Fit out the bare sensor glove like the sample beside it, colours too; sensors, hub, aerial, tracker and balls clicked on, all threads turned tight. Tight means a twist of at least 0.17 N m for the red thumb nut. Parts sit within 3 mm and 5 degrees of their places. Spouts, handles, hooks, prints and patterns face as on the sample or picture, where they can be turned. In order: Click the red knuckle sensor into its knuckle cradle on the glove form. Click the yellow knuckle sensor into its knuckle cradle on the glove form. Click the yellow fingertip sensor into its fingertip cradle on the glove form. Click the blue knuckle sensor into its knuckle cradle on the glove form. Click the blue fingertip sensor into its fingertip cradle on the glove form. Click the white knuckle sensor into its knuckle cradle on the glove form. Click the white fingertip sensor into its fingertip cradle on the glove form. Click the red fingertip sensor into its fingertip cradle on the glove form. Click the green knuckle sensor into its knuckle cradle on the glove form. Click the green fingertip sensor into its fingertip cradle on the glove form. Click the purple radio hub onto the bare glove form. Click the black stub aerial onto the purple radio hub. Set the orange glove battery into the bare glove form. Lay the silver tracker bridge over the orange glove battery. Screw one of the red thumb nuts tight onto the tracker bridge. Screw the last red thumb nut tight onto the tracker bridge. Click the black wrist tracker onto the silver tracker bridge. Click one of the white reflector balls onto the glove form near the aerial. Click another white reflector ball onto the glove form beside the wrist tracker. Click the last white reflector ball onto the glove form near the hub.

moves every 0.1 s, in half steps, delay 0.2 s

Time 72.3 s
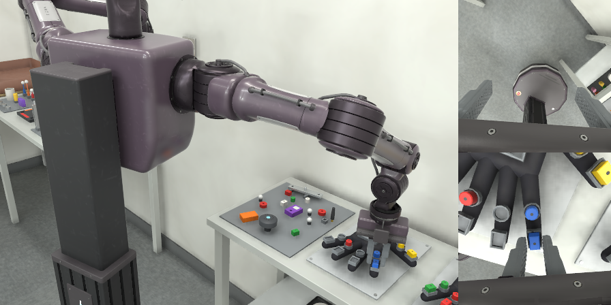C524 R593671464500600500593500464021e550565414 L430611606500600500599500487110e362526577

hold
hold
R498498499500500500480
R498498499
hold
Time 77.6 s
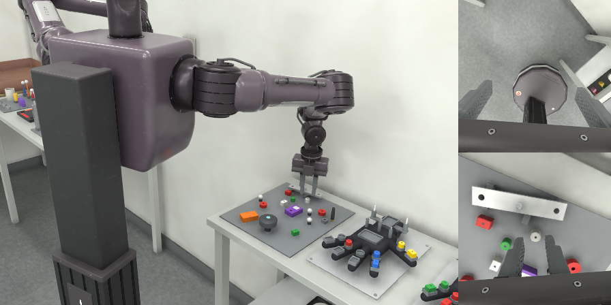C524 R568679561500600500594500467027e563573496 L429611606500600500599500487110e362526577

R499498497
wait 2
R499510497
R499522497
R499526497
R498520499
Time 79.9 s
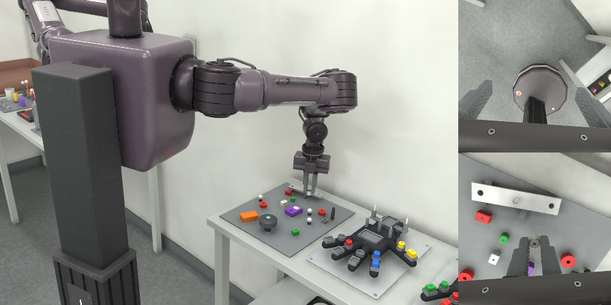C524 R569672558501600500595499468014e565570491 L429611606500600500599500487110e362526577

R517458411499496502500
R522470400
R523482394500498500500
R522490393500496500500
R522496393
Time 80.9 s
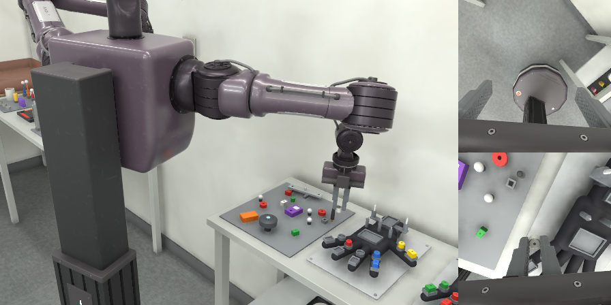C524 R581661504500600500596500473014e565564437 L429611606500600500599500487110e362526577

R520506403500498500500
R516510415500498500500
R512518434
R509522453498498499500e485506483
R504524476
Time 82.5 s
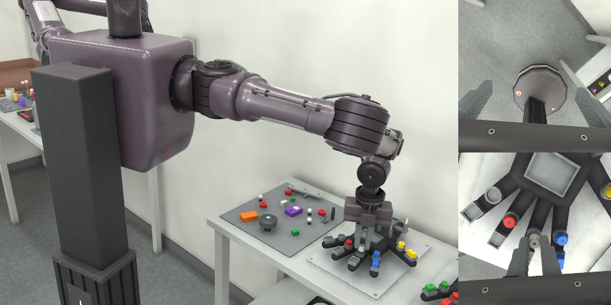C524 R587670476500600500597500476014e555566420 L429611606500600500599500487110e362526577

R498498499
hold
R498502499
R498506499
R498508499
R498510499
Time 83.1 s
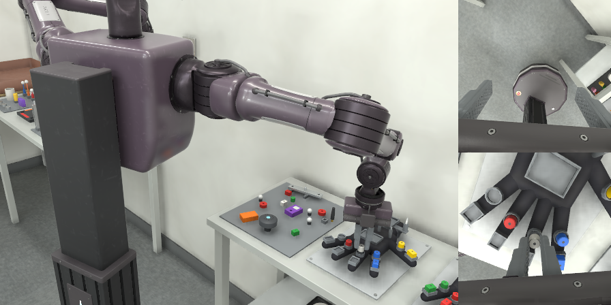C524 R587670476500600500597500476014e555566420 L429611606500600500599500487110e362526577

R497508498
R497504501
R498504499
R498504499
hold
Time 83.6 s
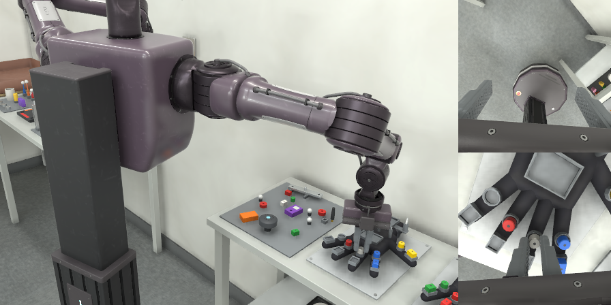C524 R587672477500600500597500476014e555565421 L429611606500600500599500487110e362526577

hold
R498504499502500501510
R498504499502500501506
R498504499500500500500
hold
R498492499
R497482498
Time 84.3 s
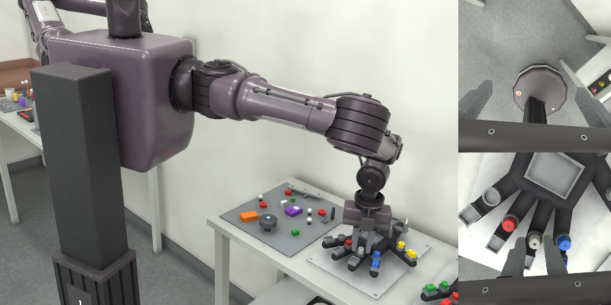C524 R587673477500600500597500476024e556566421 L429611606500600500599500487110e363526577

R496480500
R497488501
R499494502
hold
hold
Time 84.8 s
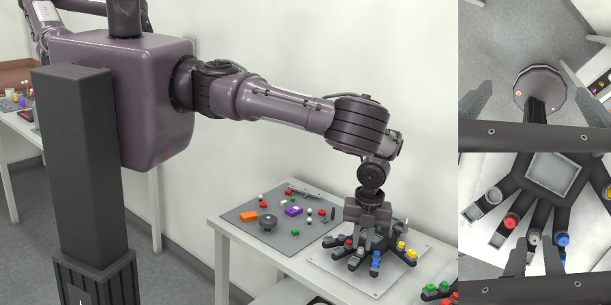C524 R587670476500600500597500476020e555565420 L429611606500600500599500487110e362526577

R497498501500500500480
hold
R498498499
hold
hold
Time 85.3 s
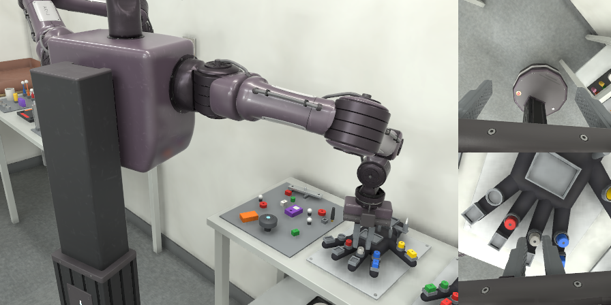C524 R587670477500600500597500476006e555565420 L429611606500600500599500487110e362526577

hold
hold
R497506498
R497514498
R498522499
R498532499
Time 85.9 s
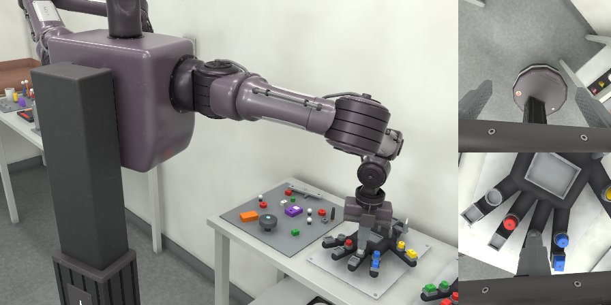C524 R587671477500600500597500476000e555565420 L429611606500600500599500487110e362526577

R498536499
R498534499
R498520499
R498506499
R498502499
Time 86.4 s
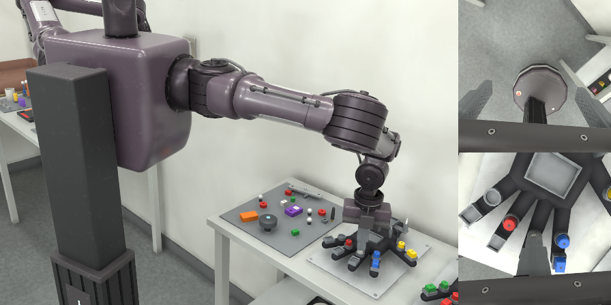C524 R587671477501600500597499475000e556565421 L428611606500600500599499487110e363526577

hold
hold
hold
R497484505501498498500
R491466513500494500500
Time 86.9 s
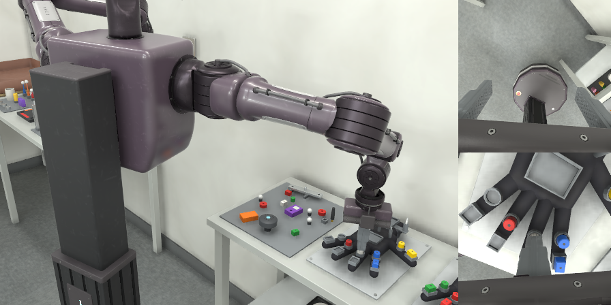C524 R587671477500600500597500476000e556565421 L429611606500600500599500487110e363526577

R481466533500488500500
R470476554500482500500
R462484570500478500500
R458490580500474500531
R454492587500472500500
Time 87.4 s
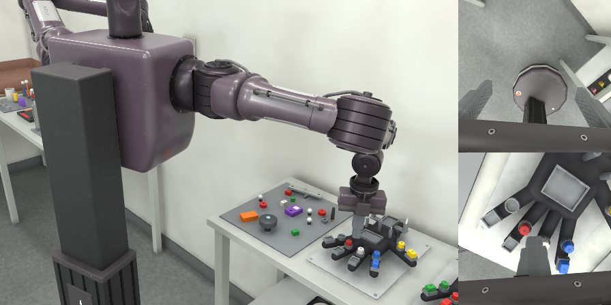C524 R583664486500600500599500486000e558565425 L429611606500600500599500487110e362526577

R452494593500470500500
R451496595500470500500e537496586
R451498595502470501500e533492593
R451498595503470499500
R452498593501472498500
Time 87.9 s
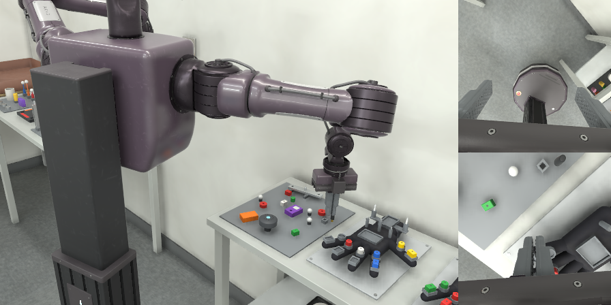C524 R570663511500600500599500514018e568564447 L429611606500600500599500487110e362526577

R451500595500470500500
R451504595500470500500
R452512593500470500500e493502610
R453518588500472500500e485504605
R459526578502474501500e480512597
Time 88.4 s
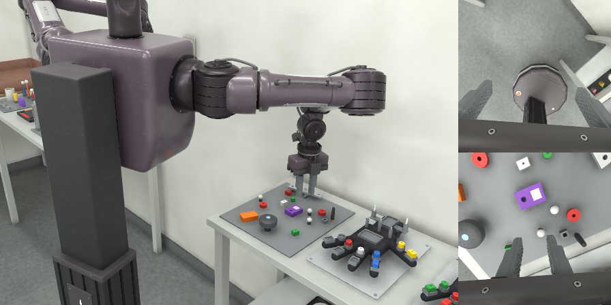C524 R557664538500600500591500542031e570564475 L429611606500600500599500487110e362526577

R467534562502476501500
R478540541501480498500
R487544520501486498500
R496538507502492501500
R500526500
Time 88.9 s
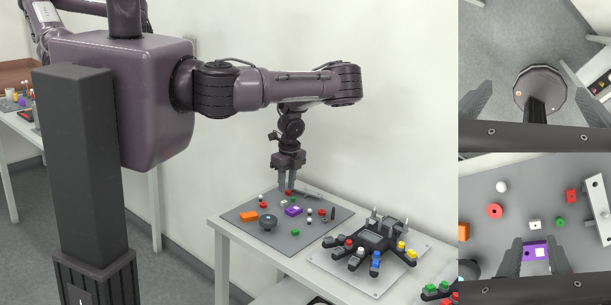C524 R548674556500600500579500561031e564569494 L429611607500600500599500487110e362526577

R499512497
R499502497
hold
hold
hold
hold
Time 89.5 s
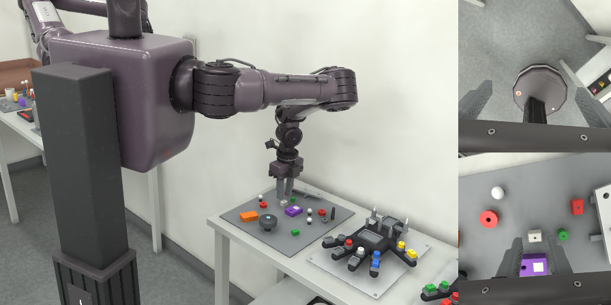C524 R548679556500600500578500563031e564571494 L429611606500600500599500487110e362526577

R502500497
hold
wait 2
R499512497
R499524497
R498524496
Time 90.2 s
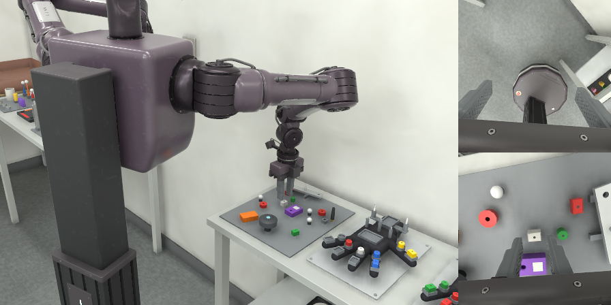C524 R548679556500600500578500563031e564571494 L429611606500600500599500487110e362526577

R499518497
R499510497
hold
hold
R498498499500500500469
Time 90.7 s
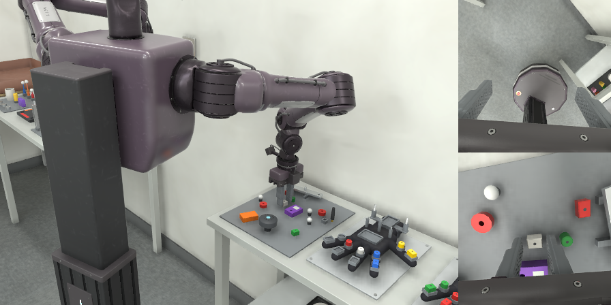C524 R548684556500600500578500563031e563574495 L429611606500600500599500487110e362526577

hold
hold
hold
hold
hold
hold
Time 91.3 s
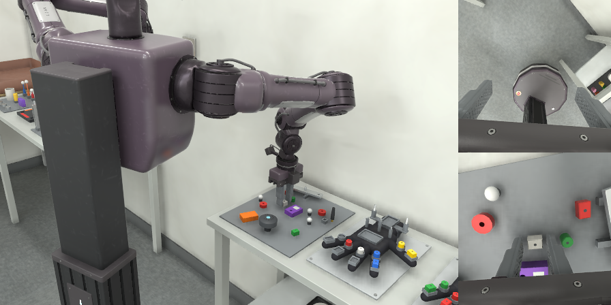C524 R548684556500600500578500563019e563574495 L429611606500600500599500487110e362526577

hold
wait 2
R499478497500498500500
R500456496
R504444486500498500500e510466485
R509438475500496500500
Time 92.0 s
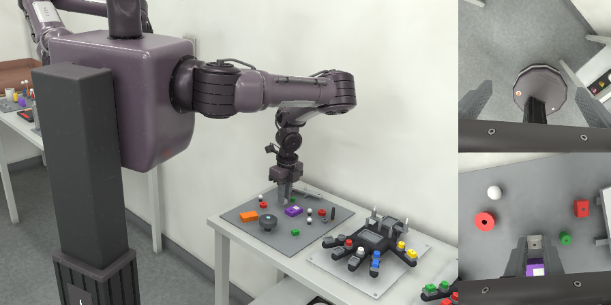C524 R548680556500600500577500564018e564571494 L429611606500600500599500487110e362526577

R517438456500496500500
R521446438500496500500
R528458420500494500500
R532468409500492500500
R536480404500494500500
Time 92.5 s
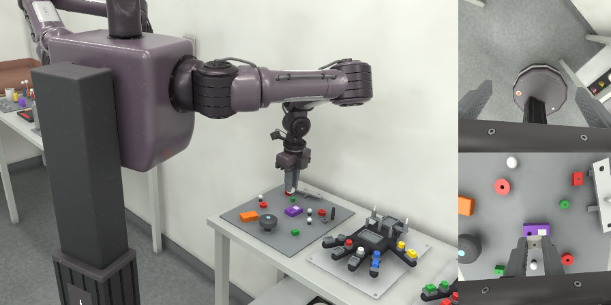C524 R553665542500600500574500567018e569563477 L429611606500600500599500487110e362526577

R536488400498494499500
R536494400498494499500
R535498401500494500500
R535498401500494500500
R537498402500494500500
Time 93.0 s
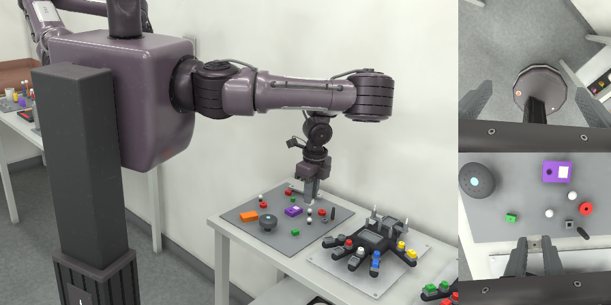C524 R563662515500600501570500571018e568563447 L429611606500600500599500487110e362526577

R537500402500494500500
R535502401498494499500
R535502401498494499500
R533504405498494499500e449514431
R529508414500494500500e453516444
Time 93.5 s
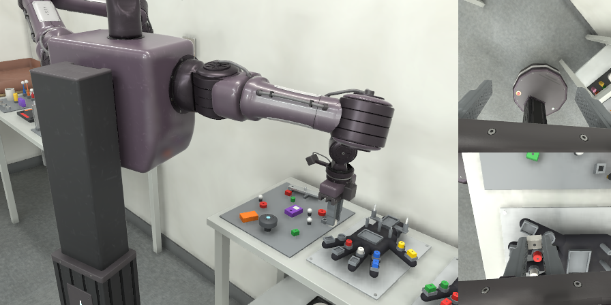C524 R574662488500600500566500575018e556566421 L429611606500600500599500487110e362526577

R526512426500494500500
R521518442
R514522459498498499500
R505524477
R500522493
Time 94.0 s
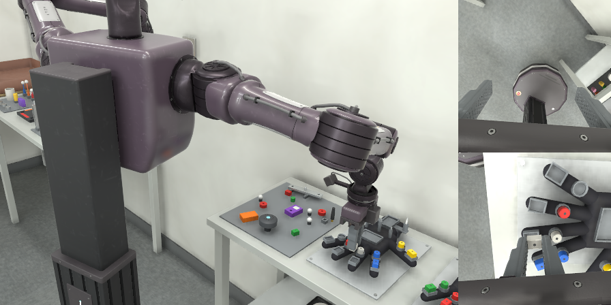C524 R581667469500600500562500578018e547568411 L429611606500600500599500487110e363526577

hold
R497502501
hold
hold
hold
hold
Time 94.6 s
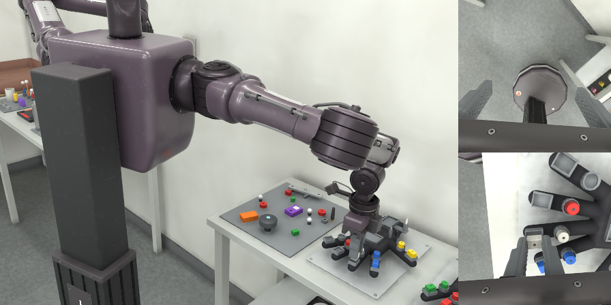C524 R581670469500600500562500578018e548568412 L429611606500600500599500487110e362526577

hold
R496498502
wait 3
R497502498
R497508498
R498512499
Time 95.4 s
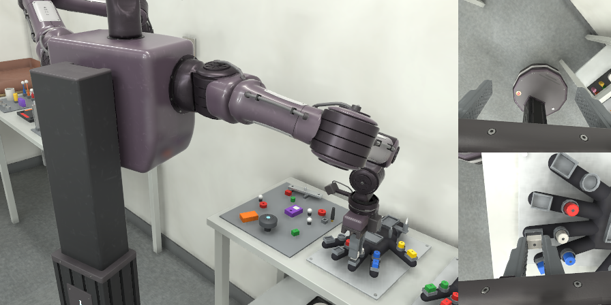C524 R581670469500600500562500578018e548568412 L429611606500600500599500487110e362526577

R498516499
R498522499
R498532499
R498536499
R497532498
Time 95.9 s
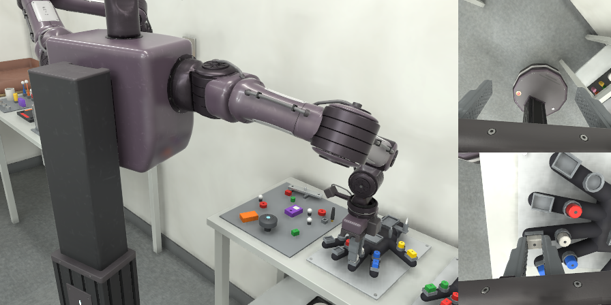C524 R581672469501600500562500578019e549567413 L428611606501600500599499487110e363526577

R497512498
R498496496e489508488
R497492498
hold
R498490499
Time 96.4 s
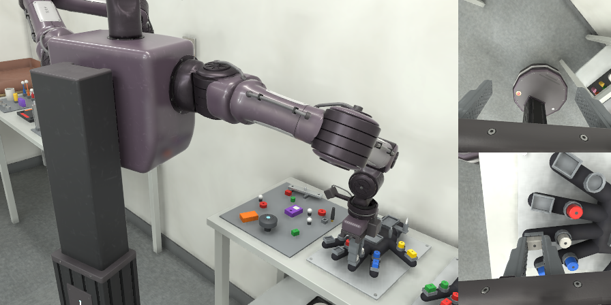C524 R581673469500600500562500578018e548568412 L430611606500600500599500487110e363526577

hold
R498490499500498500510
R498490499500498500508
hold
hold
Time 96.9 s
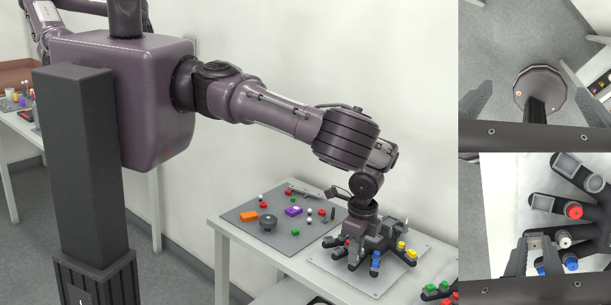C524 R581673469500600500562500579024e548568412 L430611606500600500599500487110e362526577

hold
hold
hold
hold
hold
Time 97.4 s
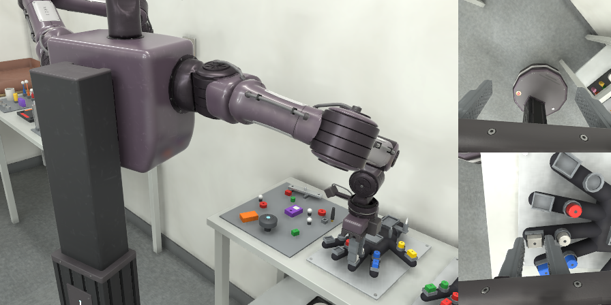C524 R581672469500600500562500579026e548568412 L430611606500600500599500487110e363526577

R495480504500498500500
R494464513500494500500
R489466536500484500500
R481476559500476500500
R476484577500472500500
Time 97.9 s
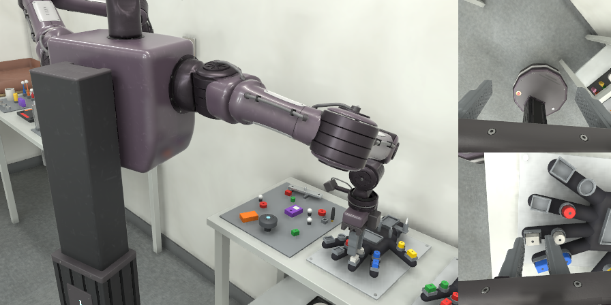C524 R580666473500600500557500582026e549568413 L429611606500600500599500487110e363526577

R475488586500468500504
R474492593500464500500
R473494594501464498500
R472496596501464498500
R472496596500464500500
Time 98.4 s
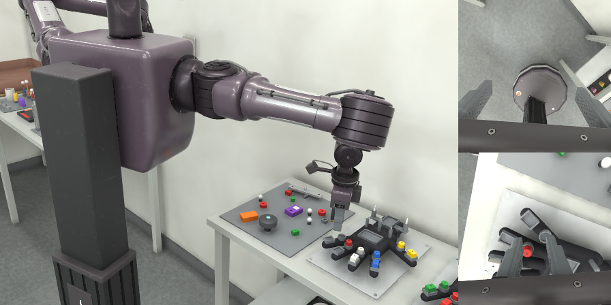C524 R574664497500600500529500596030e562565430 L430611606500600500599500487110e362526577

R474498595500464500500e535486601
R474498595500464500500e527484603
R473498597500464500500e519488603
R472498596502464501500e509492604
R473496594502464501500
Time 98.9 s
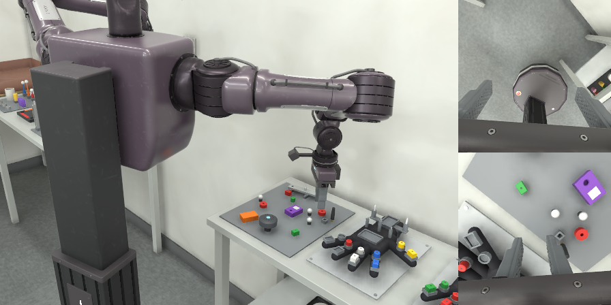C524 R567664524500600499494501600030e570562458 L429611606500600500599500487110e362526577

R474498595501466498500
R474502595501464498500
R473504594500464500500
R474508593500464500500
R475516591502464501500
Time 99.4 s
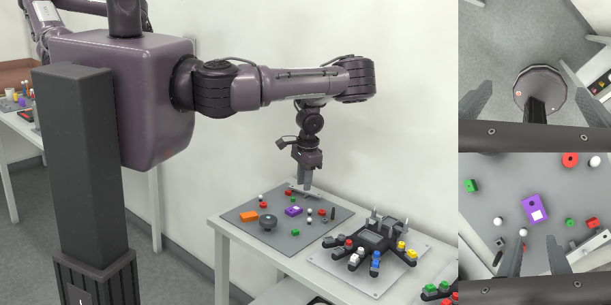C524 R559664551500600499460500592030e567561486 L429611606500600500599500487110e362526577

R477524583503468499500
R482532569501472498500
R488540545501474498500e464522560
R492544523500480500500e470522540
R497536508502490501500e482518524
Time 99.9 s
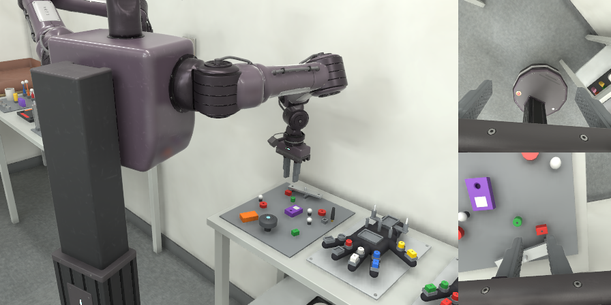C524 R554672572500600500434500575030e557566507 L429611607500600500599500487110e362526577

R500526500e490514512
R500514496501500498500e494514506
Re495506504
hold
hold
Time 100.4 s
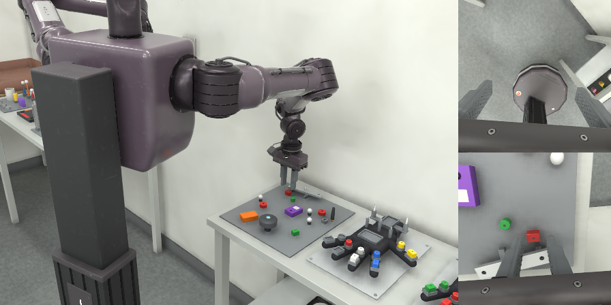C524 R553679573500600500431500572030e555569510 L429611606500600500599500487110e362526577

hold
hold
R502498497
R503498495
hold
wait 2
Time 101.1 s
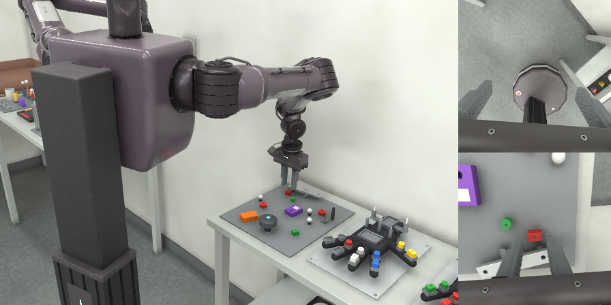C524 R554679573500600500431500572030e555569510 L429611606500600500599500487110e362526577

R498512499
R498524499
R499526497
R499520497
hold
hold
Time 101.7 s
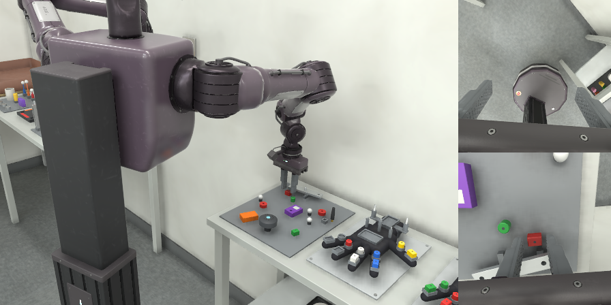C524 R554684573500600500431500572030e554572511 L429611606500600500599500487110e362526577

R499498497500500500470
hold
hold
hold
hold
hold
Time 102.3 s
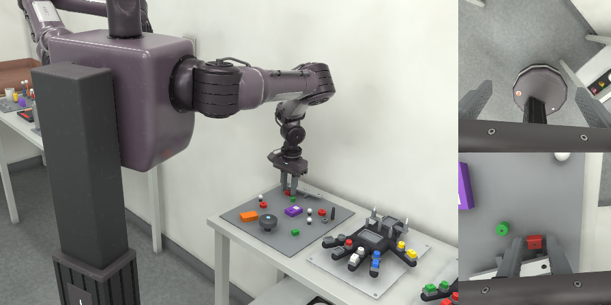C524 R554684573500600500431500572019e554572511 L429611606500600500599500487110e362526577

hold
hold
R499478497500504500500
R500454493500512500500
R504438483502522501500
R505434470500530500500
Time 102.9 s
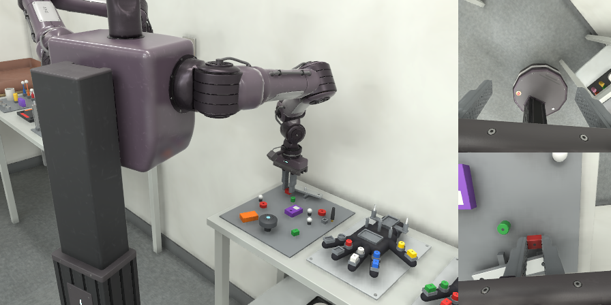C524 R554680573500600500434500575018e555570510 L429611607500600500599500487110e362526577

R509440453500536500500
R513450439499538502500
R514462430499536502500
R514470426500536500500
R515480422500538500500
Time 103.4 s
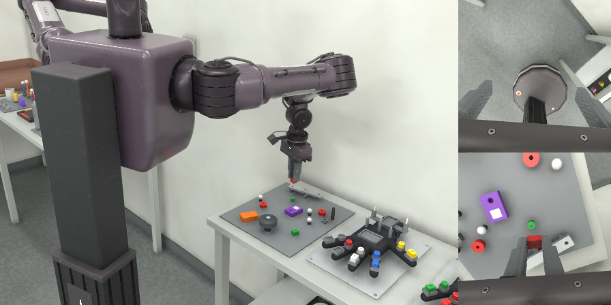C524 R557665560500600500462500593018e565563493 L429611606500600500599500487110e362526577

R516486420500538500500
R514492419499536502500
R514496419499536502500e508498429
R516498420500538500500e503500428
R516500420500538500500e500502426
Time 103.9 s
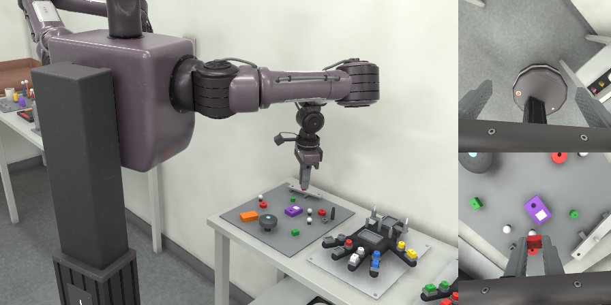C524 R561661538500600500497500600018e570562471 L429611606500600500599500487110e362526577

R516500420500536500500
R515498422500536500500
R514498419498536499500
R514500419500536500500
R515500422500538500500
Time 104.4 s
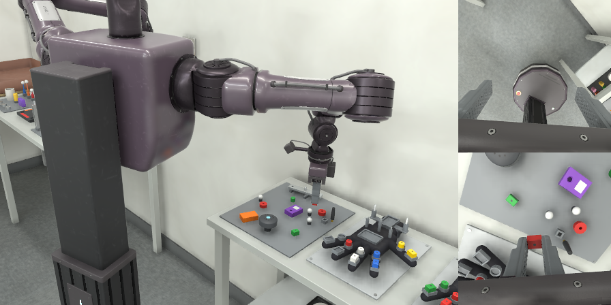C524 R566661516500600500533500594018e568563448 L429611606500600500599500487110e362526577

R515500422499538502500
R515502422499536502500
R514504419500536500500
R513506420498538499500
R513510425498536499500e461512446
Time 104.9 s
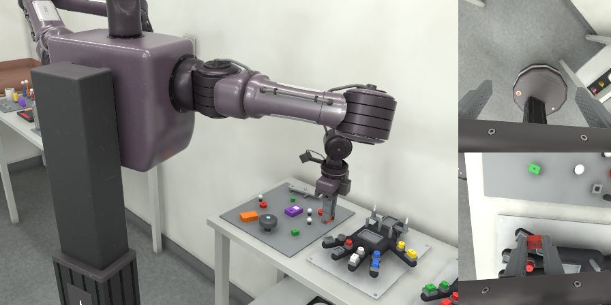C524 R571662494500600500564500577018e559565426 L429611606500600500599500487110e362526577

R512516437500532500500
R510522452500526500500
R504526472498514499500
R501524491
R499514502
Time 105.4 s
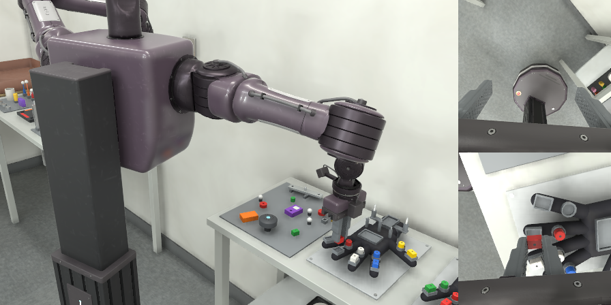C524 R574668479500600500582500557018e552567416 L429611606500600500599500487110e362526577

hold
R497498498
hold
hold
hold
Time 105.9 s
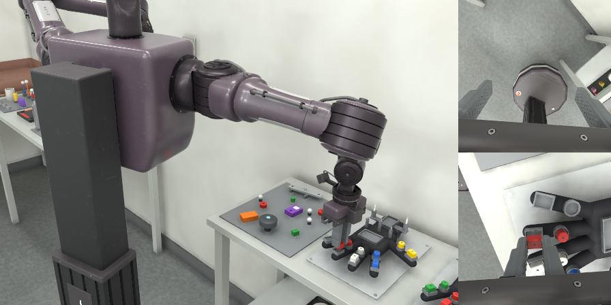C524 R574670479500600500582500557018e552566417 L429611606500600500599500487110e362526577

R496498502
hold
R497498501
hold
hold
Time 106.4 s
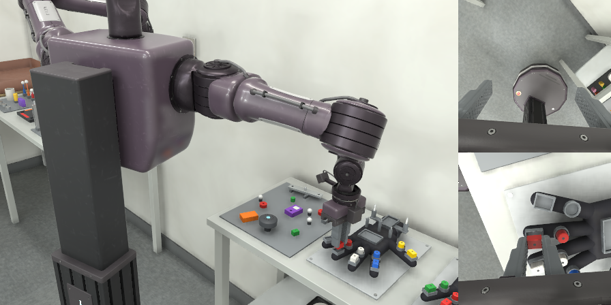C524 R574670479500600500582500557018e553566417 L429611606500600500599500487110e362526577

R497504501
R497510501
R498514499
R498514499
R498520499
R498530499
R497534498502502501500
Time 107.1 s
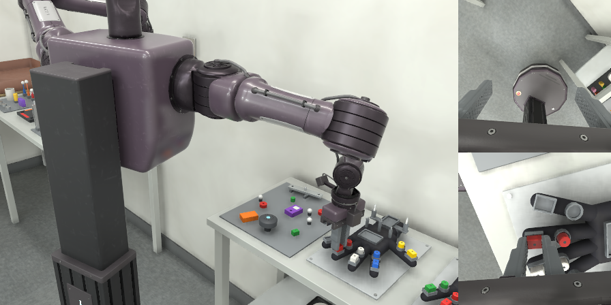C524 R574672480500600499582500557018e554566419 L429611606500600500599500487110e363526577

R497530498
R498514496
R497496498
R497492498
hold
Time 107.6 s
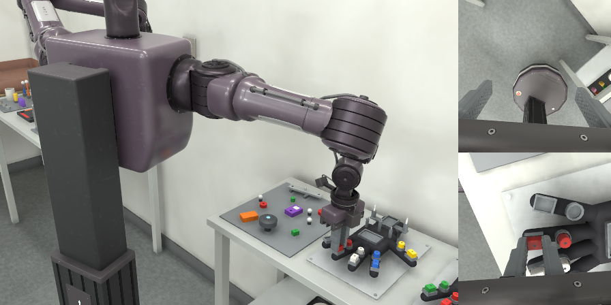C524 R574673480500600500582500557018e554566418 L429611606500600499599500487110e363526577

hold
hold
R498492499500498500510
R498492499500498500508
hold
